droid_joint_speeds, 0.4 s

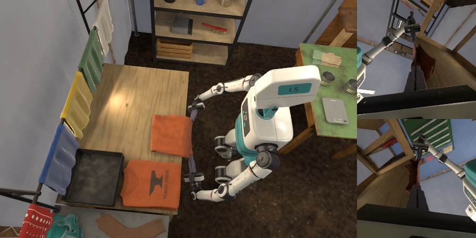R joints 33 24 -110 18 -140 -108 -113, 404 -175 741, 23 91 33, -82 0 57, 2. L joints 34 27 -102 35 -148 -94 -119, 404 108 740, 23 -91 33, 82 0 -57, 2. Torso joints 337. Base. Camera 543 628 2304, -2 -46 -89, -100 -6 6

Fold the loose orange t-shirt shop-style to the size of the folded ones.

[0.00, 0.00, 0.00, 0.00, 0.00, 0.00, 0.00, 0.74, 0.00, 0.00, 0.00, 0.00, 0.00, 0.00, 0.00, 0.73, 0.000, 0.000, 0.000, 0.000]
